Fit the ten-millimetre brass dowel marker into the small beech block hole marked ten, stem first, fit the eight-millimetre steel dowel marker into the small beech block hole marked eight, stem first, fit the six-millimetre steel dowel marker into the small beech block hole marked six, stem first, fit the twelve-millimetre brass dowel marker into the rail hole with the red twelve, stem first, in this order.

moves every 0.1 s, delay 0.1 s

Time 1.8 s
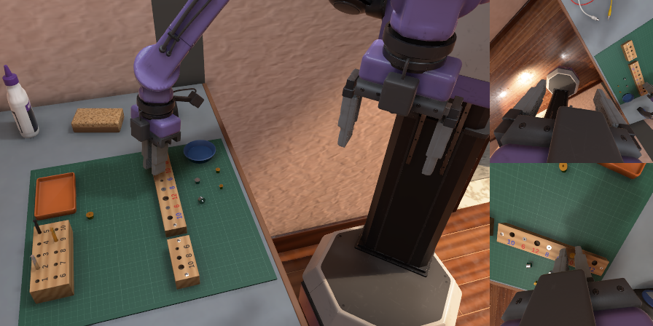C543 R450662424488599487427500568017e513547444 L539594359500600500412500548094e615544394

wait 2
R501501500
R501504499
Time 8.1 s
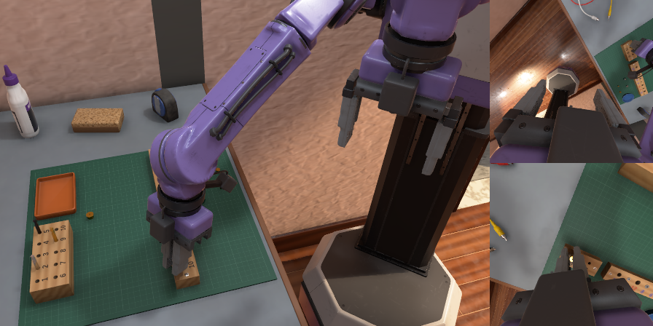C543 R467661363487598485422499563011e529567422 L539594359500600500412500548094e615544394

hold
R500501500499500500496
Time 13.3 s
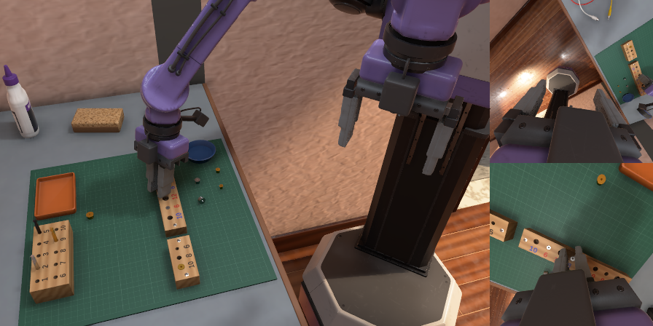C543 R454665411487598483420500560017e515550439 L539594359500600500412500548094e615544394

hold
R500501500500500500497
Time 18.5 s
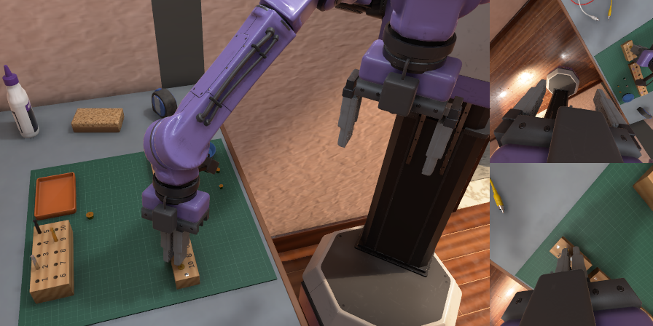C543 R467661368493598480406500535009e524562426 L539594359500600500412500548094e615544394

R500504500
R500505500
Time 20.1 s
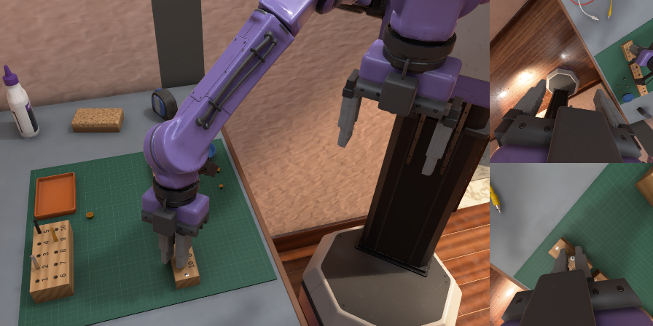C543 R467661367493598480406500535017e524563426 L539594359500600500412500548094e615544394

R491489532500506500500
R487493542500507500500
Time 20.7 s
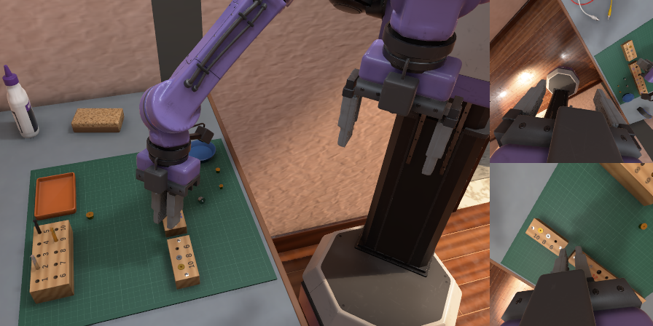C543 R461657386490598481410500545017e522552433 L539594359500600500412500548094e615544393

R493513526500506500500e493501504
R495513516500504500500
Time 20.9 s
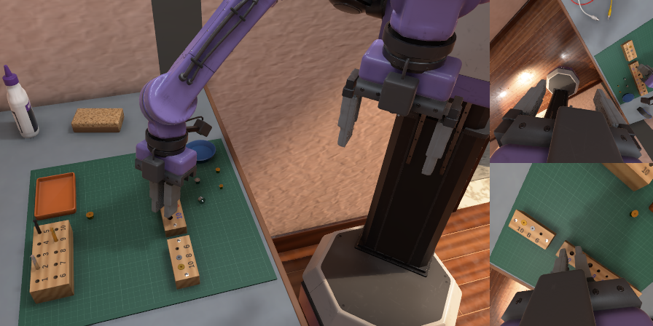C543 R459659394490598481413500549017e520550435 L539594359500600500412500548094e615544393

R497511508500503500500
R499509503
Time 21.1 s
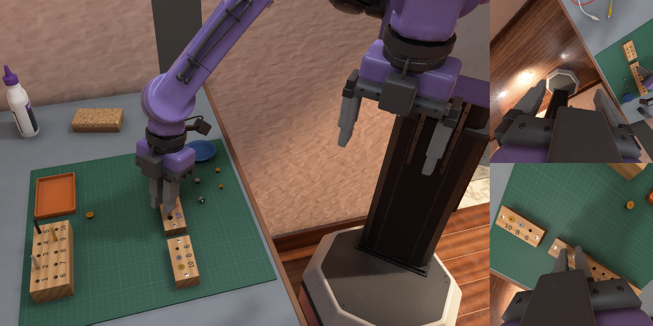C543 R458662397489598481414500551017e519551435 L539594359500600500412500548094e615544394

R500506500
R501505500
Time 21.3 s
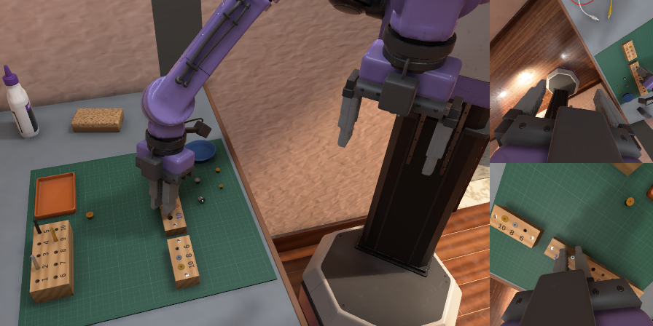C543 R457663398489598482415500552017e519552435 L539594359500600500412500548094e615544394

R500503500
hold
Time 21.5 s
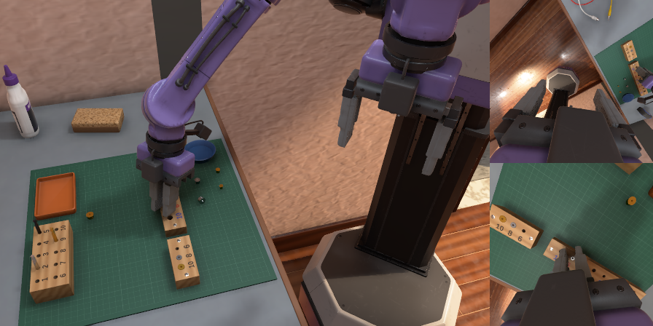C543 R458664398489598482415500552017e518553435 L539594359500600500412500548094e615544394

R500501500
hold
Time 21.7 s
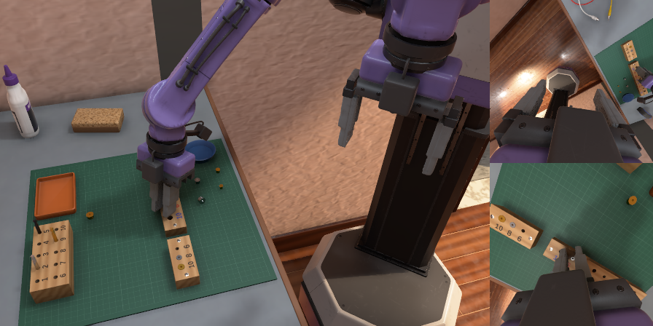C543 R458665398489598482415500552017e518553435 L539594359500600500412500548094e615544394

hold
R500501500500500500496
hold
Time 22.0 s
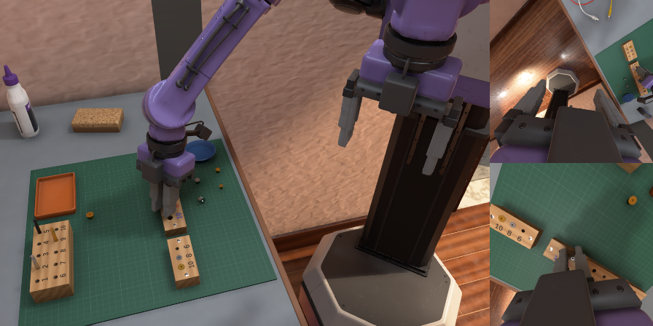C543 R458665398489598482415500552017e518553435 L539594359500600500412500548094e615544394

R500501500500500500497
hold
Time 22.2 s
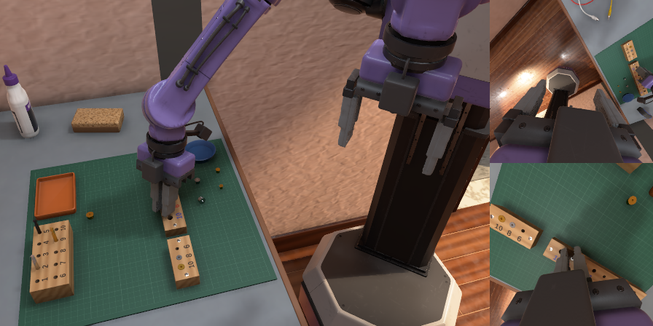C543 R458665398489598482415500552009e518553435 L539594359500600500412500548094e615544394

R500501500500500500497
hold
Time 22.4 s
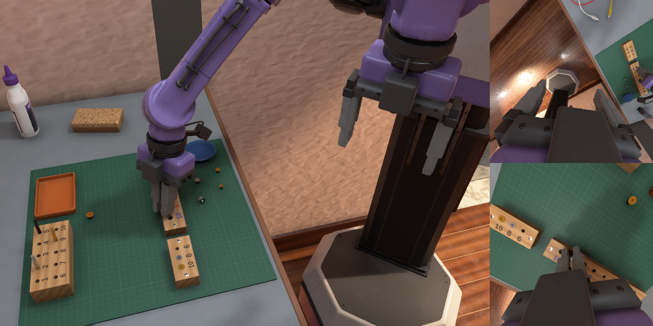C543 R458665398489598482415500553007e518553435 L539594359500600500412500548094e615544394

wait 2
R500500500
hold
R500499500
R500498500
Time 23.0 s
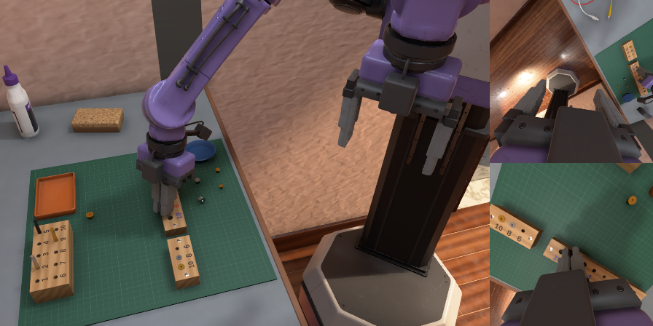C543 R458665398489598482415500553007e518553435 L539594359500600500412500548094e615544394

R500497500
R500497500
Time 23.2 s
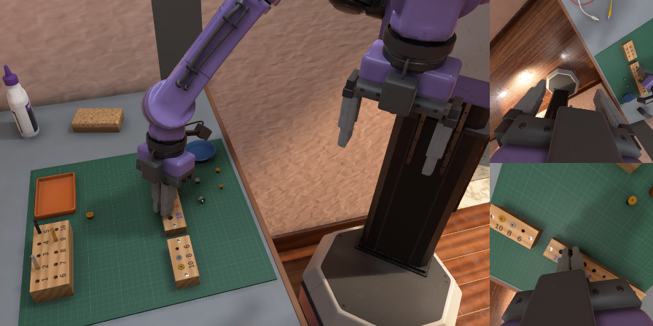C543 R458664398489598482415500552007e518553435 L539594359500600500412500548094e615544394

R500497500
hold
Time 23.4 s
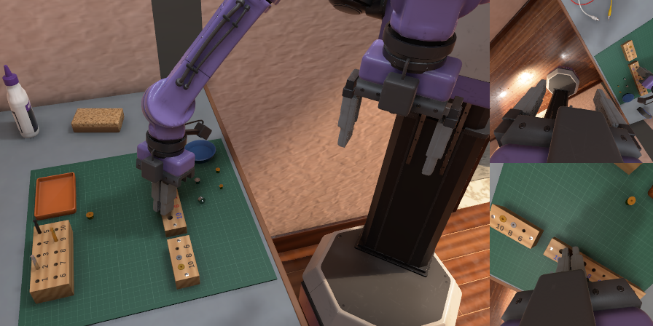C543 R458664398489598482415500552007e518552435 L539594359500600500412500548094e615544394

R500498500
R500497500
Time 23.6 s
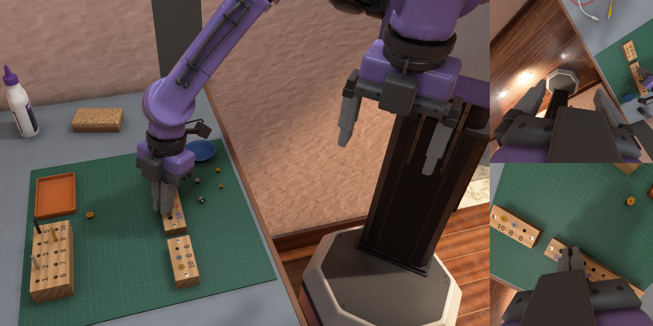C543 R457663398489598482415500552007e518552435 L539594359500600500412500548094e615544394

R500496500
R500495500
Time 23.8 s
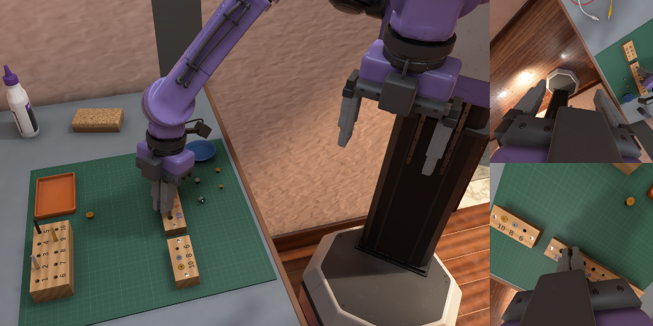C543 R457663398489598482415500552007e519552435 L539594359500600500412500548094e615544394

R501496500
R501497500
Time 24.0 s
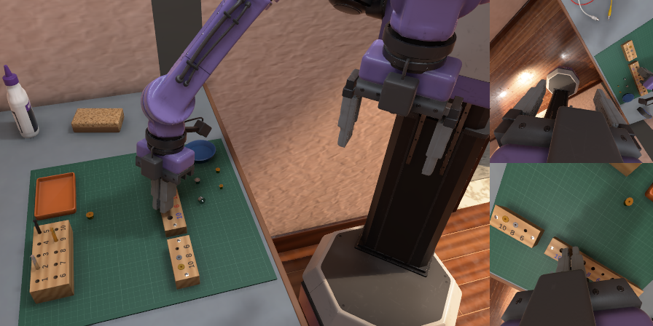C543 R457662398489598482415500553007e519551435 L539594359500600500412500548094e615544394

hold
hold
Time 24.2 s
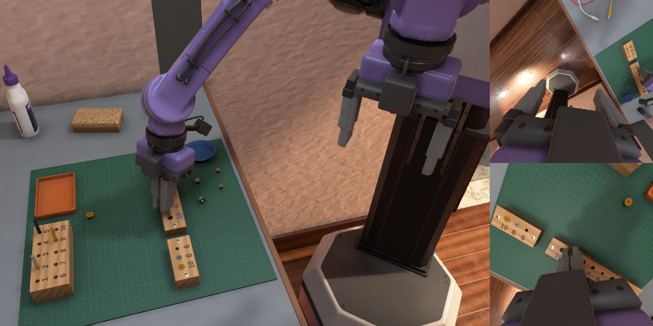C543 R458662398489598482415500553007e519551435 L539594359500600500412500548094e615544394

R500500500
hold
R501500500
R504500501
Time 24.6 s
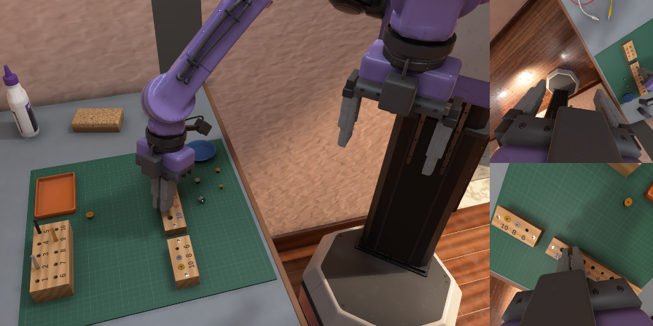C543 R458662398489598482415500553007e519551435 L539594359500600500412500548094e615544394

R506501502500500501500
R504502502
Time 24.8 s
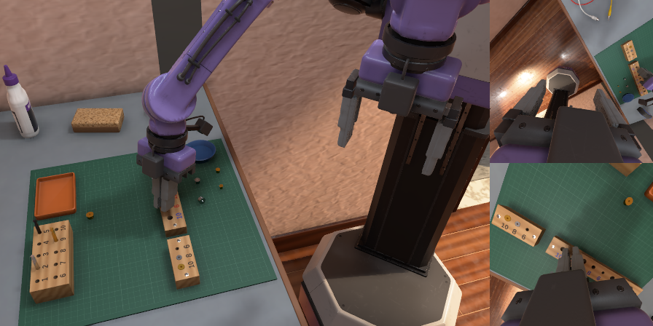C543 R458662398489598482415500552007e519551435 L539594359500600500412500548094e615544394

R502503501
R500503500
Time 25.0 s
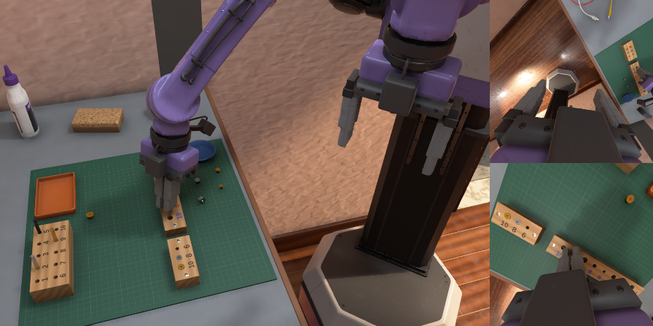C543 R459662398488598482415499553007e520550435 L539594359500600500412500548094e615544394

R500503500
R500503500
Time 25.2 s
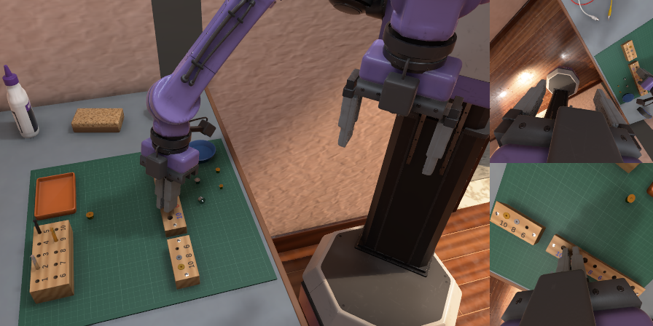C543 R459663398488598482415499553007e520550435 L539594359500600500412500548094e615544394

R500499500
R500493500
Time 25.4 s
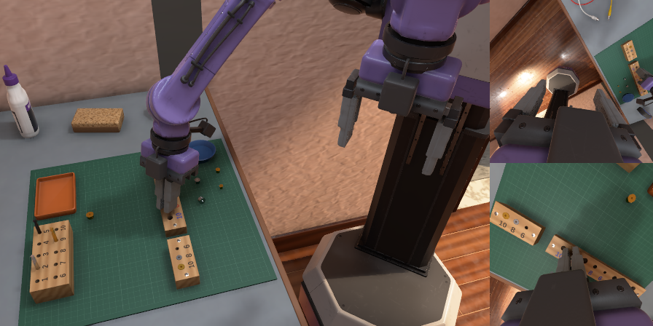C543 R459663398488598482415499553007e520551435 L539594359500600500412500548094e615544394

R501488495500499500500
R504485487500497500500
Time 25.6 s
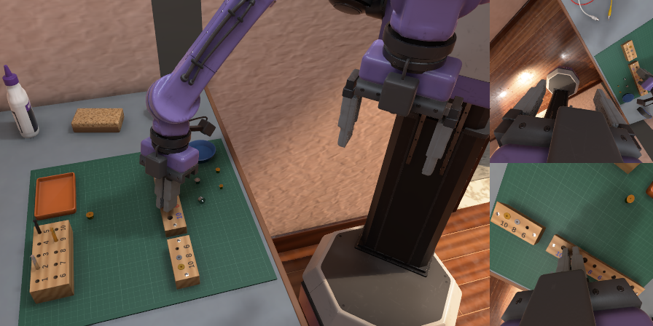C543 R459662398488598482415499552007e520550435 L539594359500600500412500548094e615544394

R507485476500495500500
R509487465500494499500
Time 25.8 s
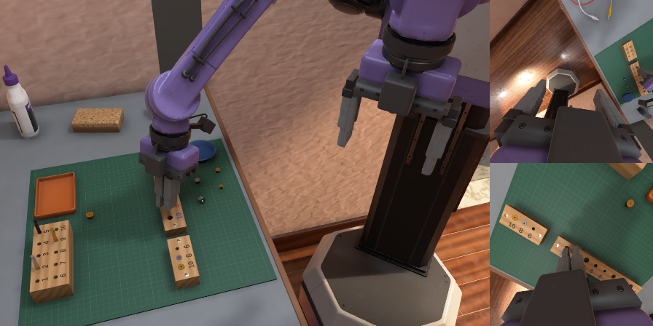C543 R460659396488598481414499551007e521549435 L539594359500600500412500548094e615544394

R510493458501493499500
R510499456501493499500
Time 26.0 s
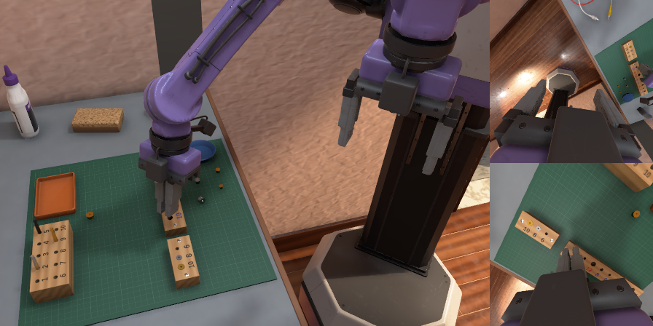C543 R462656389490598481412500547007e523550434 L539594359500600500412500548094e615544394

R510505460500494500500
R509510468499495500500e502520487
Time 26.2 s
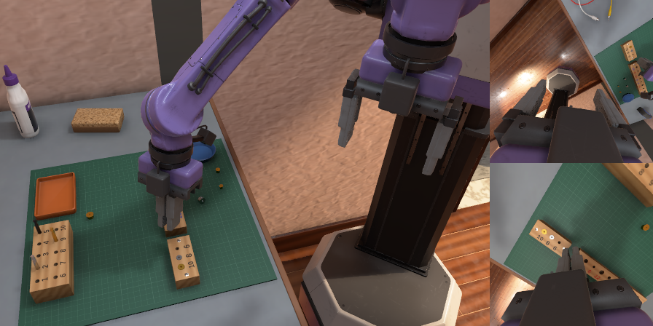C543 R463657380491598482410500543007e524553431 L539594359500600500412500548094e615544394

R506511479499495500500
R504509488
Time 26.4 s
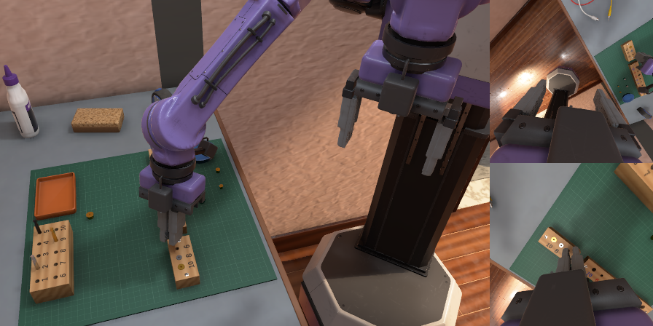C543 R465659375492598481408500540007e524557429 L539594359500600500412500548094e615544394

R501506494500498500500
hold
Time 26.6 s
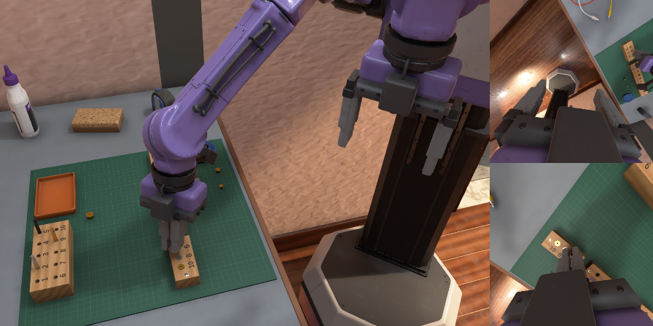C543 R465660373492598481408500538007e524559427 L539594359500600500412500548094e615544394

hold
hold
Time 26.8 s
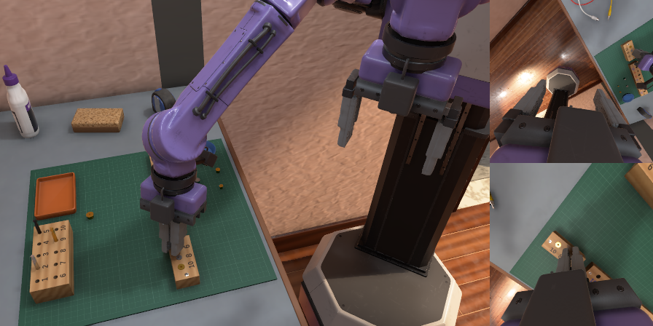C543 R465661372492598481407500538007e524560427 L539594359500600500412500548094e615544394

hold
R500501501499500500497
R500502501
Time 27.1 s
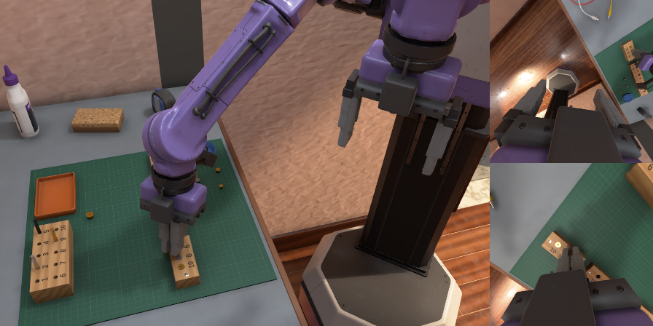C543 R465661372492598481407500538007e524560427 L539594359500600500412500548094e615544394

R500503500500500500500
R501503500
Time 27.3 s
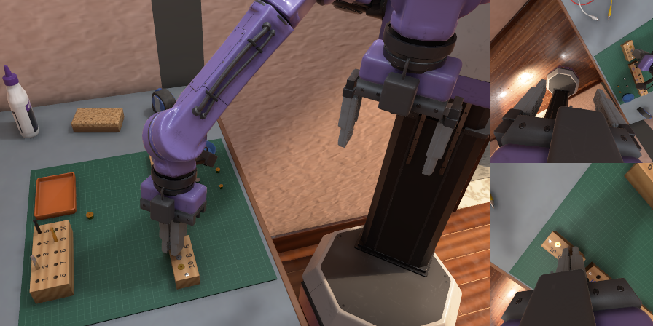C543 R465661373492598480407500538007e524560427 L539594359500600500412500548094e615544394

R501505500
R500505500
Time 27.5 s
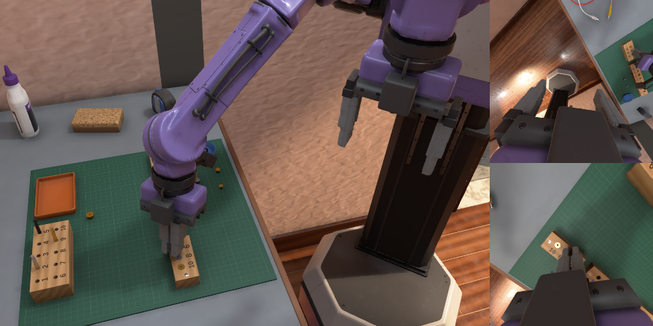C543 R465662372492598481407500537007e524561427 L539594359500600500412500548094e615544394

R500504500
hold
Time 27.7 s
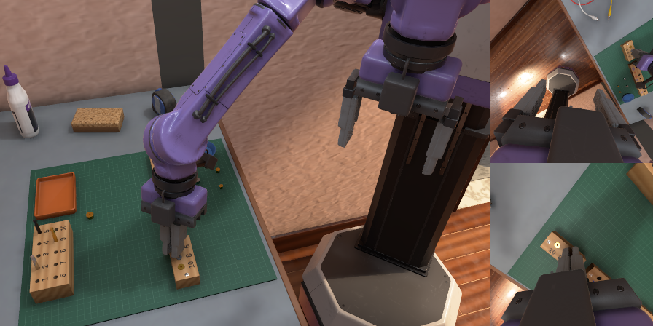C543 R465663373492598481407500538007e523561427 L539594359500600500412500548094e615544394

hold
hold
R500500500500500500510
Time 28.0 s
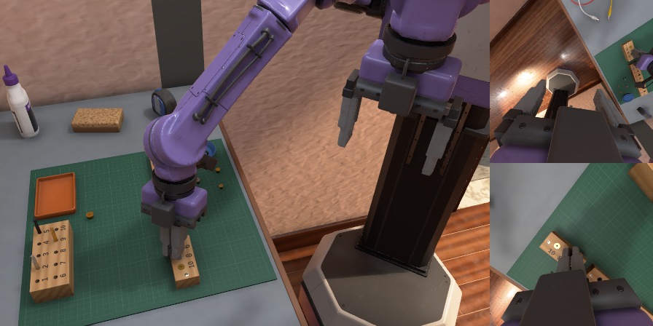C543 R465663372492598481407500538007e523562427 L539594359500600500412500548094e615544394

hold
hold
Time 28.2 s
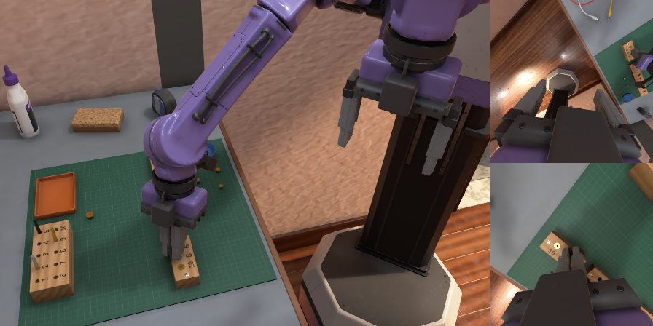C543 R465663372492598481407500537017e523562427 L539594359500600500412500548094e615544394

hold
R500495500
R500487500
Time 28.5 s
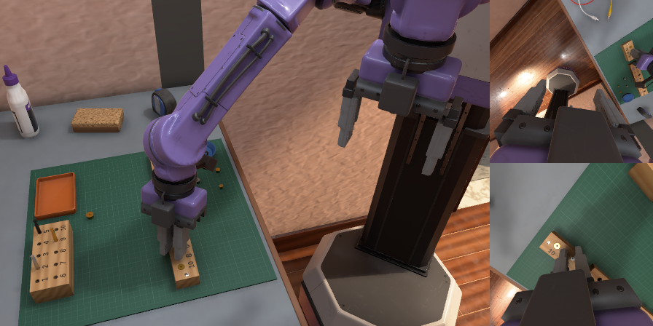C543 R465663372492598481407500538017e523561427 L539594359500600500412500548094e615544394

R493483504500502500507
R479485511500506500500
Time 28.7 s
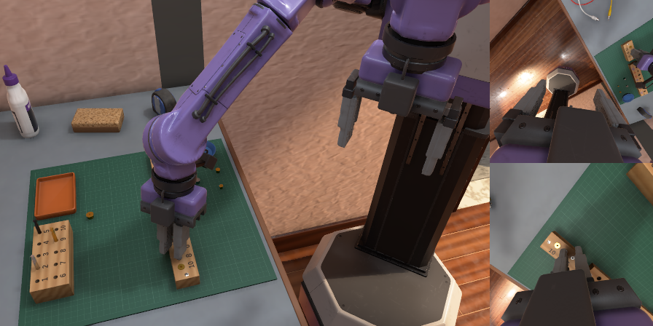C543 R465661372492598481407500537017e524561427 L539594359500600500412500548094e615544394

R464489519500510499500
R453493524500511499500
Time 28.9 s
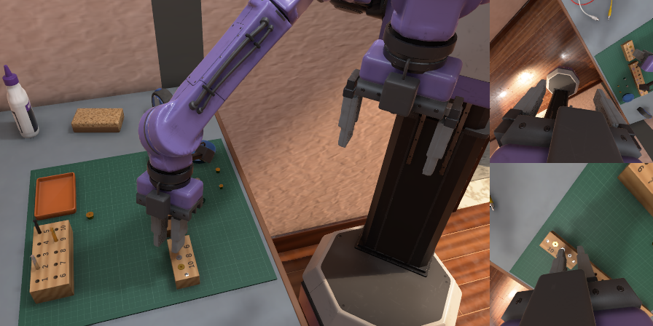C543 R463658374492598481408500540024e523559428 L539594359500600500412500548094e615544394

R447497527501512500500
R445499527501512500500e472518510
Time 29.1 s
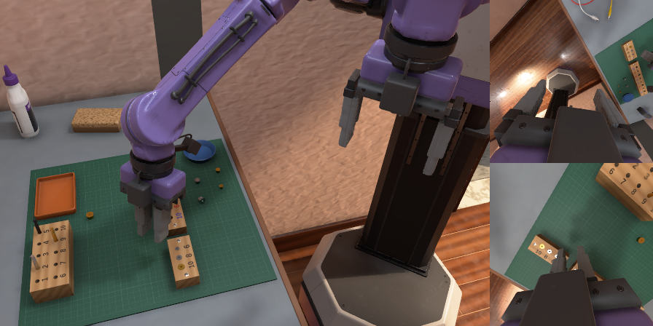C543 R454657378491598482412501547024e518560430 L539594359500600500412500548094e615544394

R445502527501512500500e470523512
R446504528500511500500e468527513
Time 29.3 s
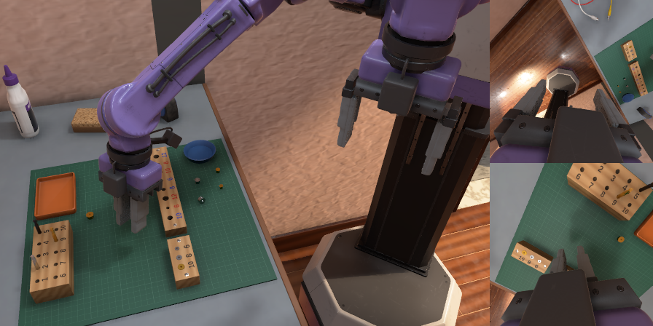C543 R444656383490598483416500554024e512563432 L539594359500600500412500548094e615544394

R450508526500511500500
R458511522500511500500
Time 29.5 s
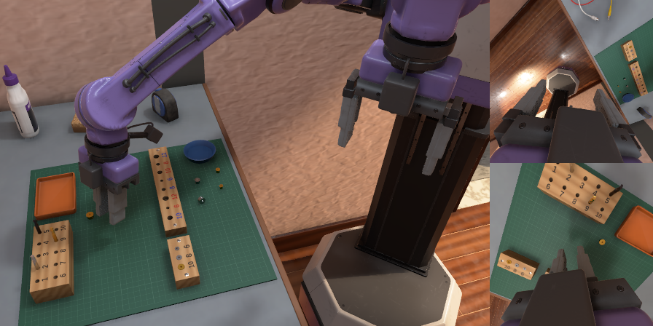C543 R434657389489598484420501560024e506568435 L539594359500600500412500548094e615544394

R469513516500510501500
R481512510500508501500
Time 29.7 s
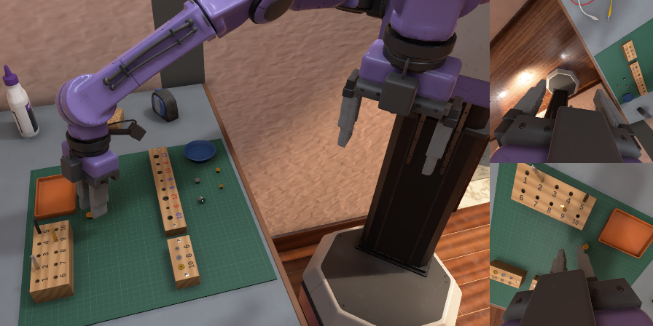C543 R425659393488598485424501565024e501574438 L539594359500600500412500548094e615544394

R490509504500505501500
hold
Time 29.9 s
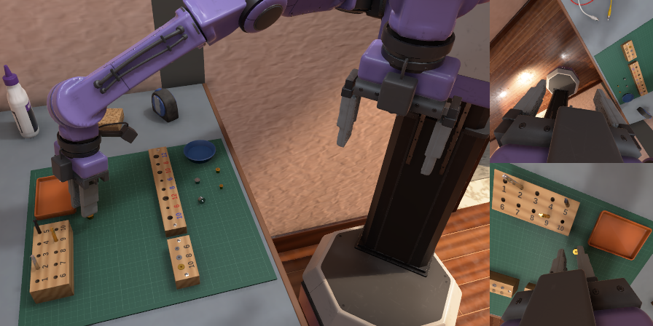C543 R421662396487598486428500569024e498579439 L539594359500600500412500548094e615544394

R499501500
hold
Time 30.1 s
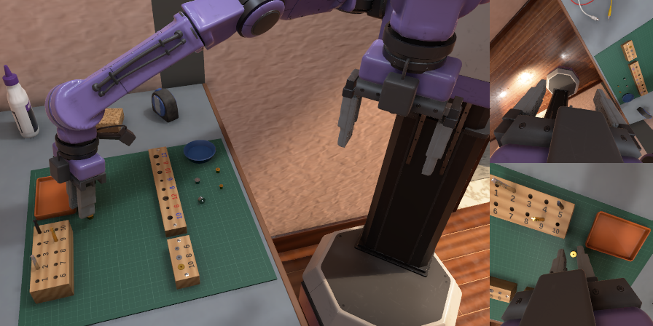C543 R420663396487598487429500571024e497580440 L539594359500600500412500548094e615544394

hold
hold
